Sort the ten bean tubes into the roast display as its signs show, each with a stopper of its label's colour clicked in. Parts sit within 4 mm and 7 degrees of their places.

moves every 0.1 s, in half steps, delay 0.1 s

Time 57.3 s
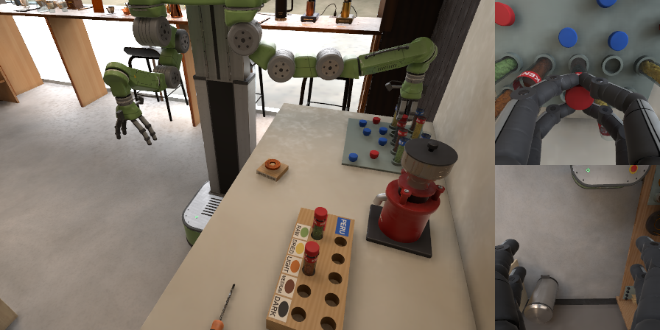C537 R384656501500600500594500466126t518426647i518574647m482574647r482426647e407621569 L649647509503600500532499595000t519507644i518495644m482491645r482513645e573596519

L500480500
L498466500
L494458501t499495498i500509496m500512495r500488496
L492464502
hold
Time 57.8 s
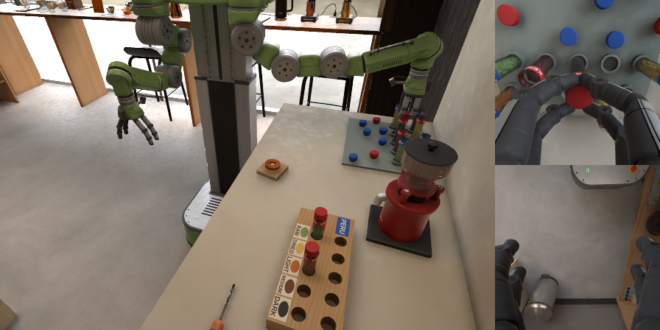C537 R385656501500600500594500466126t518426647i518574647m482574647r482426647e407621569 L650642509500600500532500595000t519508645i518494645m482491645r482514646e574592519

L498494500t499494498i500511495m500513495r500486495
Lt499492497i500512494m500515494r500484494
Lt499491496i500514493m500517492r500482493
hold
hold
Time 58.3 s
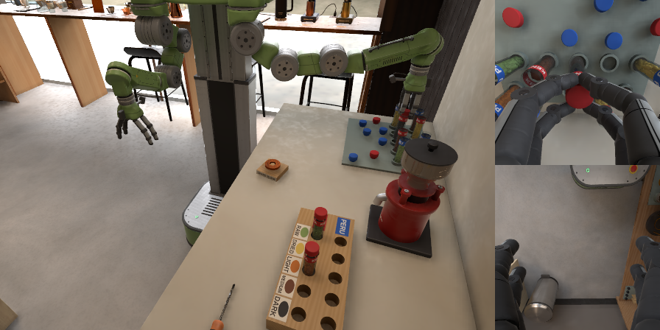C537 R385656501500600500594500466126t518426647i518574647m482574647r482426647e407621569 L649640509500600500532500595000t520507645i518494645m482491646r482514646e574591519

L484480499
L468464494
L450462483
L434472474
L423484458
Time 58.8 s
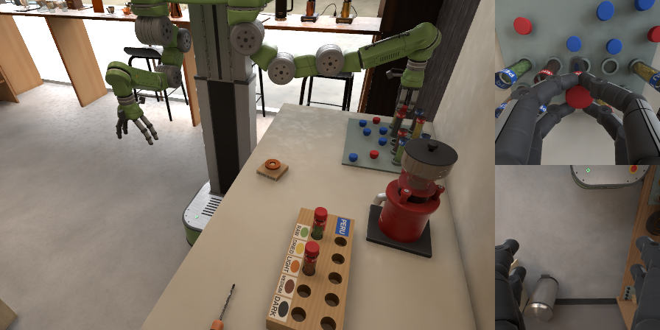C537 R385656501500600500594500466126t518426647i518574647m482574647r482426647e407621569 L644634508501600500532500595000t520507645i518494645m482491646r482514646e569591518

L418494442
L419500428
L423506417
L428508410
L431510407e459508465
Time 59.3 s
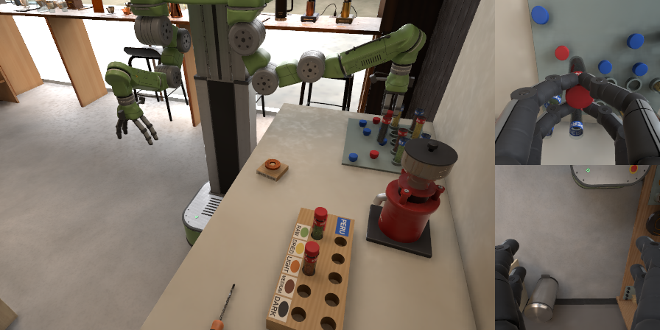C537 R385656501500600500594500466126t518426647i518574647m482574647r482426647e407621569 L624633492501600500532500595000t520507645i518494645m482491646r482514646e553594512

L435510405e465508464
L435510405e469506463
L435506407e470502463
L435504407e472502463
L435502407
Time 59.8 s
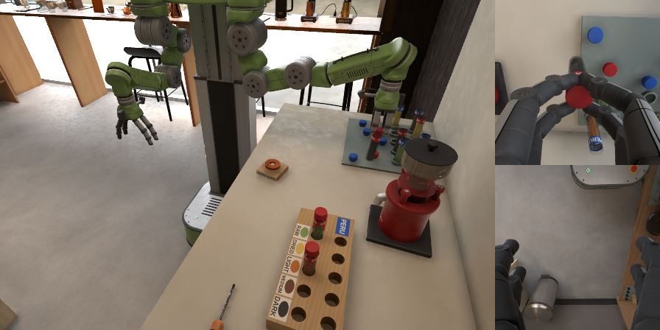C537 R385656500500600500594500466126t518426647i518574647m482574647r482426647e407621569 L607636466501600500532499595000t520507645i518494645m482491646r482514646e543596503

L434498409
L434492409
L434490409
L434488411
L436486410
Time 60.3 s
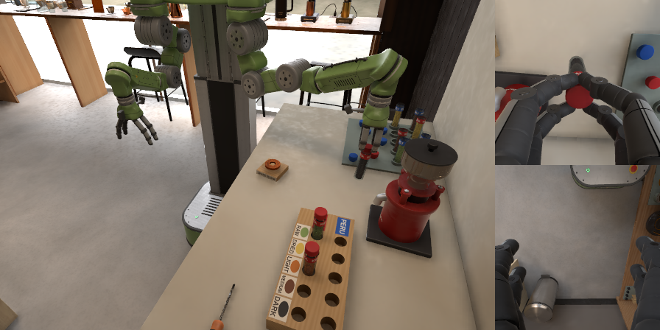C537 R385656500500600500594500466126t518426647i518574647m482574647r482426647e407621569 L591636444500600500532499595000t520507645i518494645m482491646r482514646e536594492

L439482406e489492443
L445482405e494490438
L456482409e496478438
L467482415e499472439
L478486429e504482446
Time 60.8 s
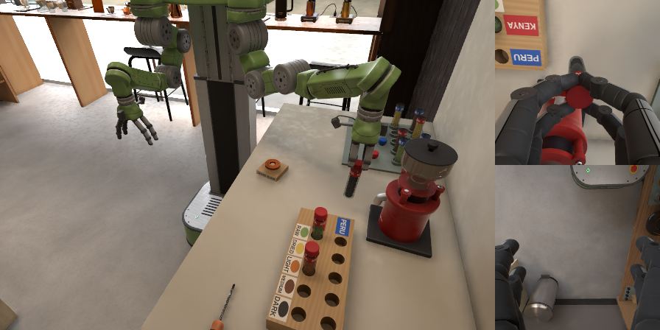C537 R385656500500600500594500466126t518426647i518574647m482574647r482426647e407621569 L575632416500600501532499595000t520507645i518494645m482491646r482514646e533589477

L487488443e506490456
L496490470e505498475
Le502500491
hold
hold
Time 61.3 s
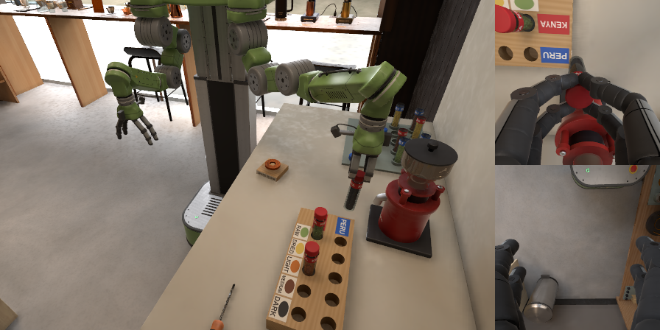C537 R385656500500600500594500466126t518426647i518574647m482574647r482426647e407621569 L572630403500600500532500595000t520507645i518494645m482491646r482514646e534586467

L499498504
L498498502
B503500500
B510499500
B520498500
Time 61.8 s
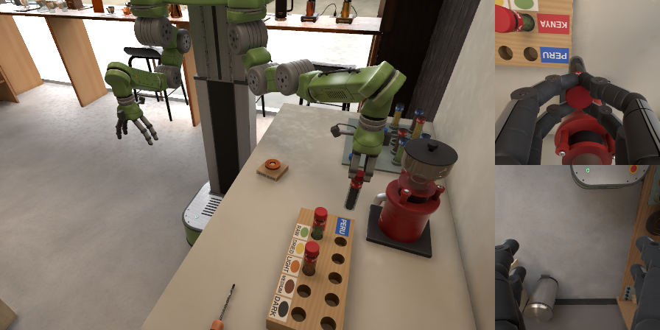C537 R385656500500600500594500466126t518426647i518574647m482574647r482426647e407621568 L572630403500600500532500595000t520507645i518494645m482491646r482514646e534586467

B531498500
B540498500
B548497501
B553496501
B555496501
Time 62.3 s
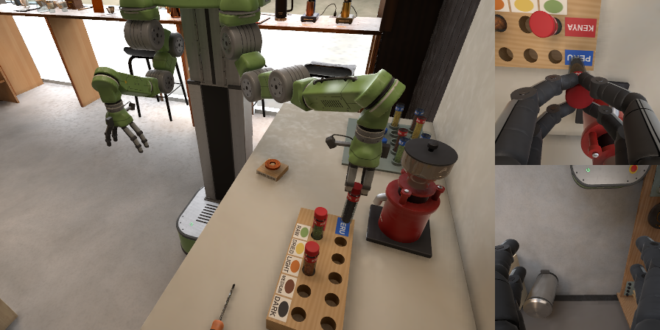C537 R378656485500600500594500466126t518426647i518574647m482574647r482426647e400621553 L565630387500600500532500595000t520507645i518494645m482491646r482514646e527586452

B556496500
B555496500
B551496500
B545497501
B538498501
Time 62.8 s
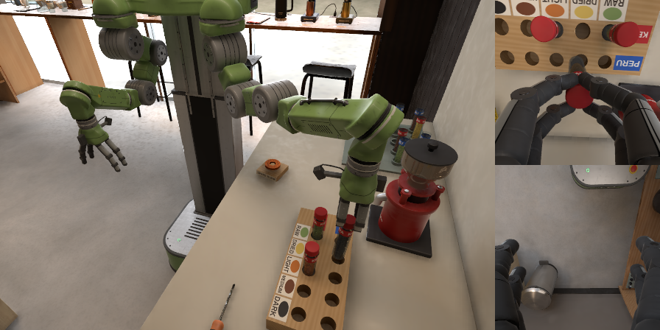C537 R366656457500600500594500466126t518426647i518574647m482574647r482426647e388621526 L553630360500600500532500595000t520507645i518494645m482491646r482514646e515586425

B529498500
B519498500
B508499500
hold
hold
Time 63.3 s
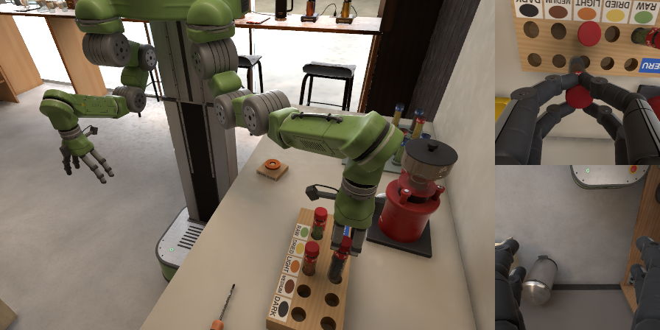C537 R361656444500600500594500467126t518426647i518574647m482574647r482426647e383621514 L548630348500600500532500595000t520507645i518494645m482491646r482514646e510586413

hold
hold
hold
hold
hold
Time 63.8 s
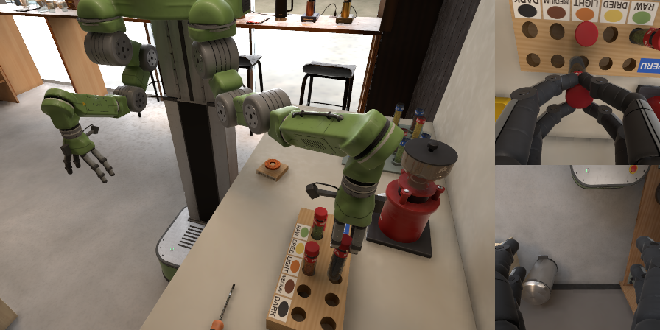C537 R361656445500600500594500467126t518426647i518574647m482574647r482426647e383621514 L548630348500600500532500595000t520507645i518494645m482491646r482514646e510586413

hold
hold
hold
hold
L475498485
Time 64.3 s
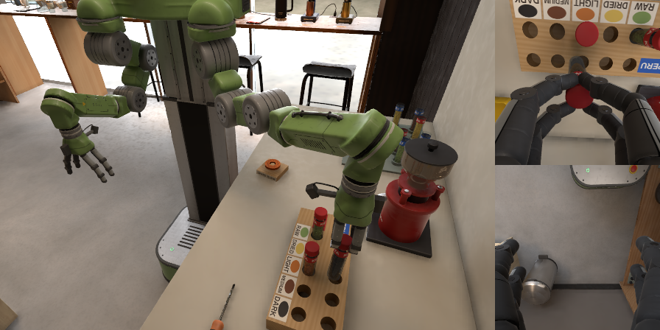C537 R361656445500600500594500467126t518426647i518574647m482574647r482426647e383621514 L548630349500600500532500595000t520507645i518494645m482491646r482514646e510586413

L451500469
L432502456500502500500
L425504451500504500500
L425506449498508500500
L432510454498510500500
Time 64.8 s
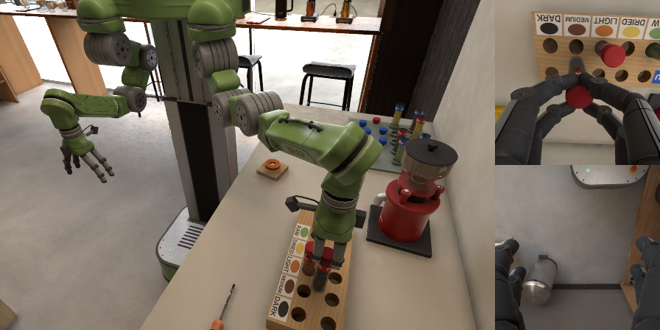C537 R361656445500600500594500467126t518426647i518574647m482574647r482426647e383621514 L536631339500600500533500594000t520507645i518494645m482491646r482514646e504585408

L444512464500508500500
L456512472500506500500
L475508486
L491500498
hold
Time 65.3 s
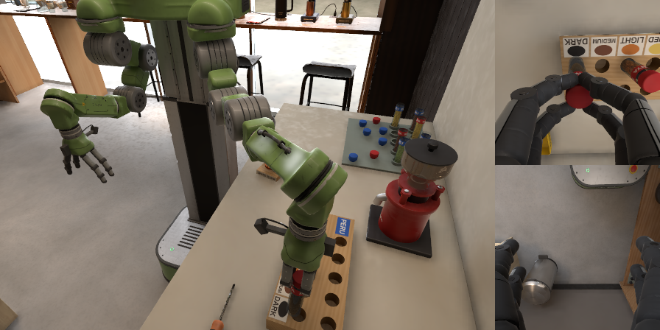C537 R361656445500600500594500467126t518426647i518574647m482574647r482426647e383621514 L523635330500600501539499592000t520507645i518494645m482491646r482514646e498584402

L499496504498500500500
hold
hold
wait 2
L499496504
hold
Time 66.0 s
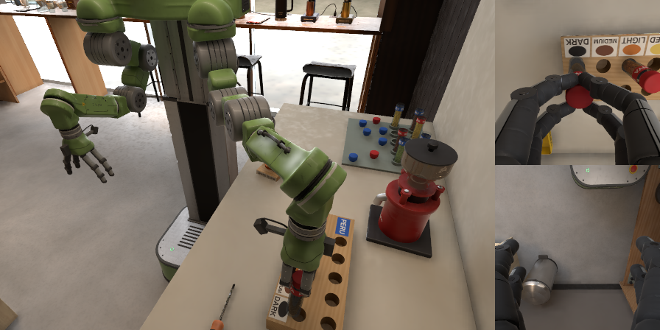C537 R361656445500600500594500467126t518426647i518574647m482574647r482426647e383621514 L523635330500600500539500592000t520507645i518494645m482491646r482514646e498585402

hold
hold
L511502502
L520506500
L516506501
L507508503
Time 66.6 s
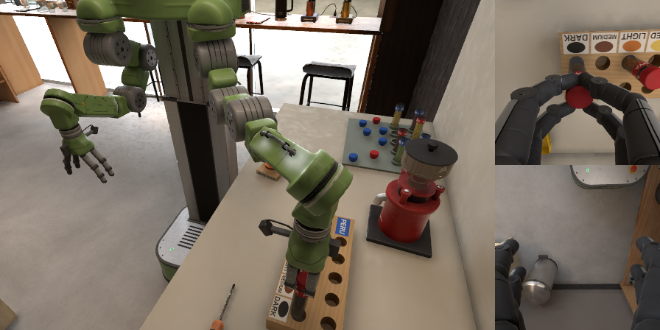C537 R361656445500600500594500467126t518426647i518574647m482574647r482426647e383621514 L526636330500600500539500592000t520507645i518494645m482491646r482514646e499585402

L498514502
L496520503
L494526501
L494528501e498526498
L494528501
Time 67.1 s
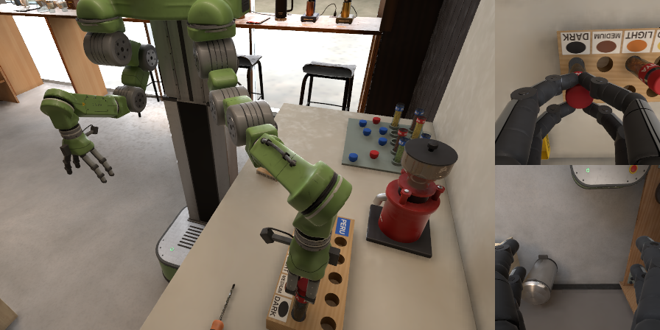C537 R361656445500600500594500467126t518426647i518574647m482574647r482426647e383621514 L525641329500600500539500592000t520507645i518494645m482491646r482514646e500588402

L494524503
L496512503
hold
hold
L498502502
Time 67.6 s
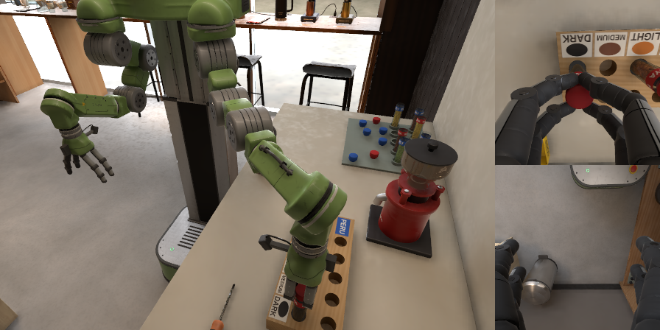C537 R361656445500600500594500467126t518426647i518574647m482574647r482426647e383621514 L525645329500600500539500592000t520507645i518494645m482491646r482514646e499592402

Lt499492496r500483493
Lt499498498i500506496m500509495r500489495
Lt499509500i500493500m500495499r500501499
Lt499516502i500483502m500486501r500510501
L499502504t499517502i500481502m500484501r500511501
Lt499512502i500481502m500485502r500510502
Lt500504501i500490501m500492501r500504501
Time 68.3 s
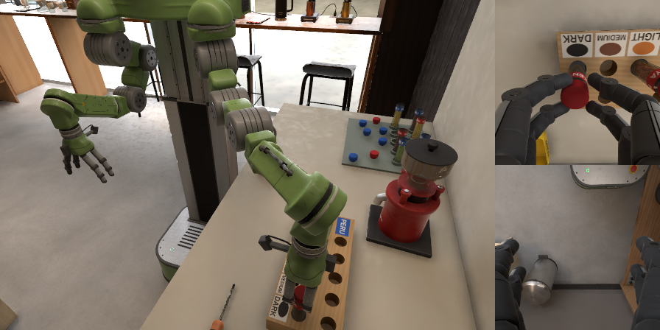C537 R361656445500600500594500467126t518426647i518574647m482574647r482426647e383621514 L525646329500600500539500592023t519521646i518482646m482481646r482521646e499592402

Li500498500m500498500
L498492502t500499500i500502500m500501500
L497478505499500496500m500502500
L497462507497500494500
L499452518497500493500i500501500
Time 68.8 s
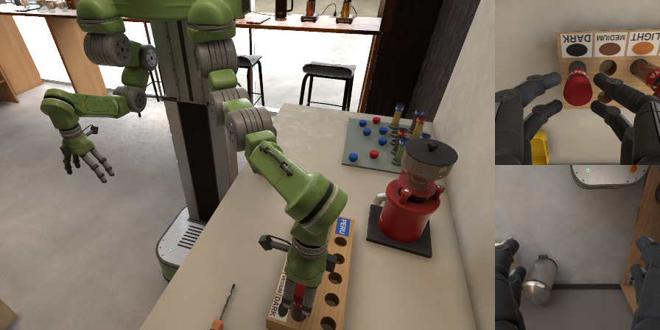C537 R361656445500600500594500467126t518426647i518574647m482574647r482426647e383621514 L525644329501600500539500592034t519525647i518474647m482474646r482525647e499591402

L502452534498500492500
L506454544498500492500
L507460548497500493500
L506468544497500494500
L507476535499500494500
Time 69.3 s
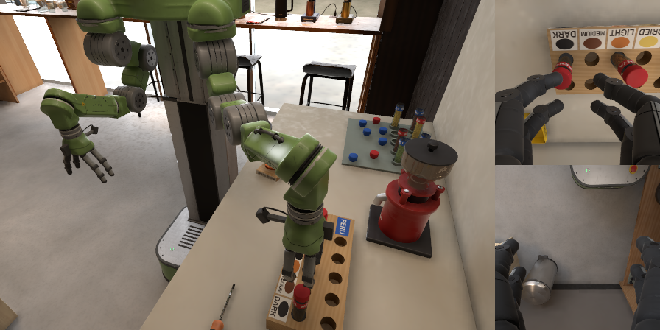C537 R361656445500600500594500467126t518426647i518574647m482574647r482426647e383621514 L526634336507600497539500592033t519525647i518475647m482475646r482525647e497592409

L504486520
L500496508
hold
hold
hold
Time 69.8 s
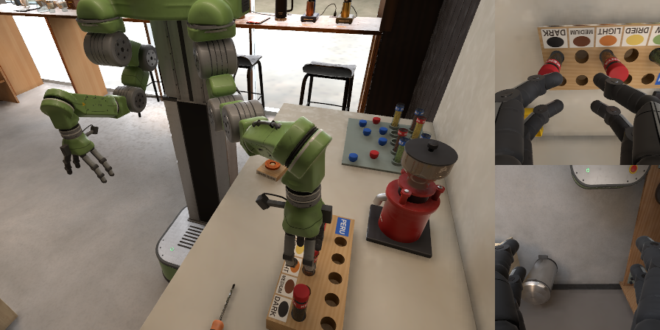C537 R361656445500600500594500467126t518426647i518574647m482574647r482426647e383621513 L527630341510599495539500592033t519525647i518475647m482475646r482525647e496593413

B498500500
B492501500
B483502500
B473502500
B464503500
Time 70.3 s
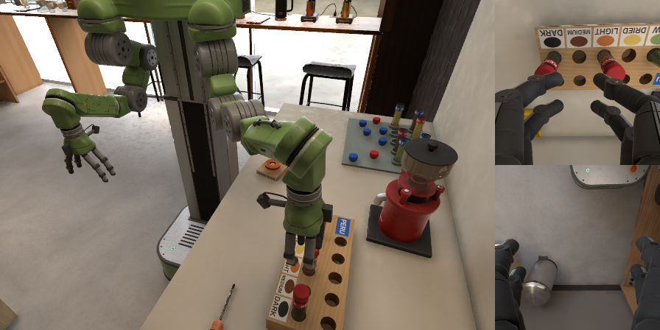C537 R362656447500600501594500467126t518426647i518574647m482574647r482426647e384621517 L528630343511599496539500592033t519525647i518475647m482475646r482525647e497593416

B455504501
B448505501
B442505501
B437506500
B433507500
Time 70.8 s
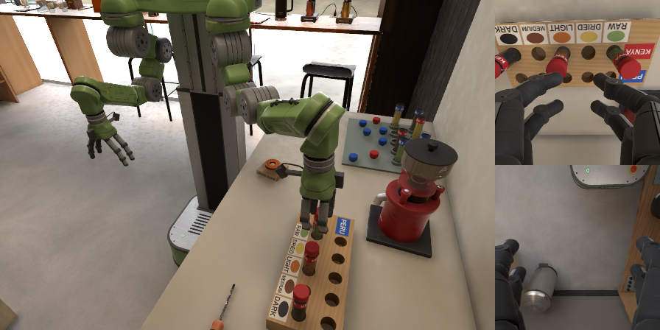C537 R373656470500600500594500467126t518426647i518574647m482574647r482426647e395621539 L539630367510599496539500592033t519525647i518475647m482475646r482525647e508593439

B431507501
B430506501
B431506501
B433506500
B436506501
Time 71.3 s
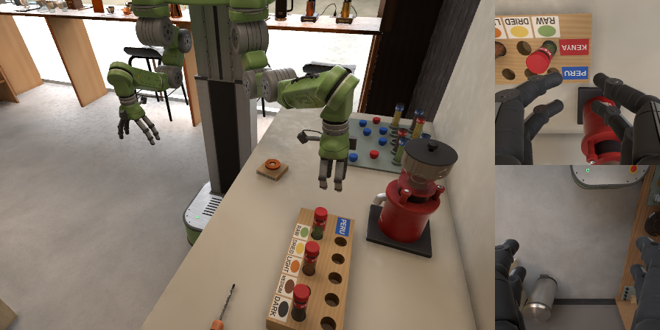C537 R388656504500600500594500467126t518426647i518574647m482574647r482426647e410621572 L555630401510599496539500592033t519525647i518475647m482475646r482525647e523593472

B440506501
B446506501
B453505500
B462503500
B470502500
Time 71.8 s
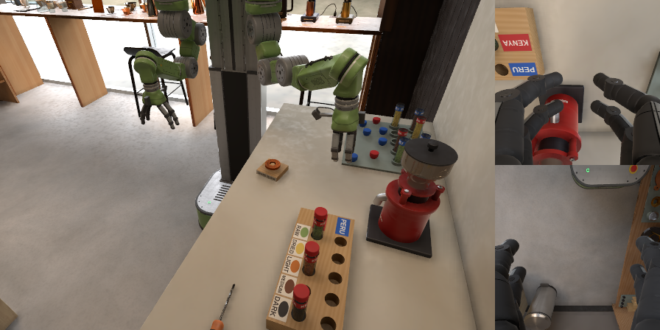C537 R402655532500600500594500467126t518426647i518574647m482574647r482426647e423621600 L569630429510599495538500592033t519525647i518475647m482475646r482525647e536593500

B479502500
B489501500
hold
hold
hold
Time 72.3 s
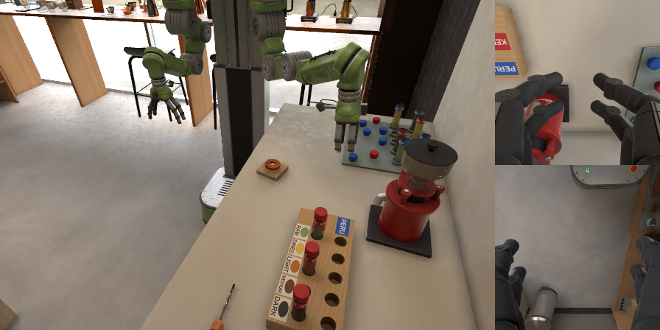C537 R405655541500600500594500467126t518426647i518574647m482574647r482426647e427621609 L572630438510599495538500592033t519525647i518475647m482475646r482525647e540593509

hold
hold
hold
hold
hold
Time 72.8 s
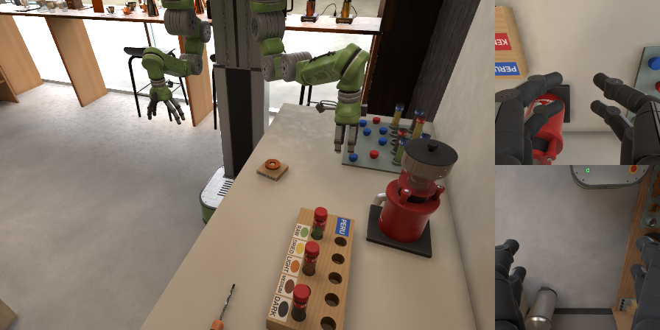C537 R405656540500600500594500467126t518426647i518574647m482574647r482426647e427621609 L572630438510599496538500592033t519525647i518475647m482475646r482525647e540593509

hold
L512506520
L528514541
L542524561
L550528572
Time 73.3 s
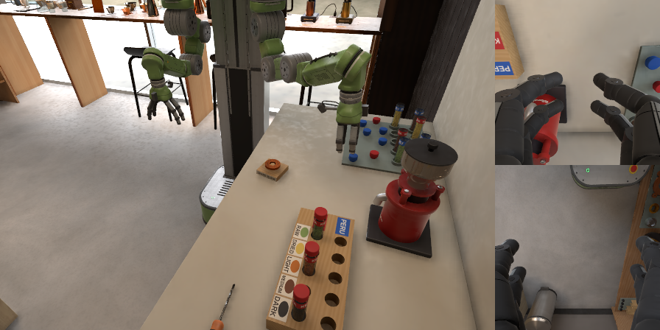C537 R405656540500600500594500467126t518426647i518574647m482574647r482426647e427621609 L575632441510599496538500592033t519525647i518475647m482475646r482525647e541595512

L554532579
L557532583
L560534588502498500500
L560534590e516544552
L560532592
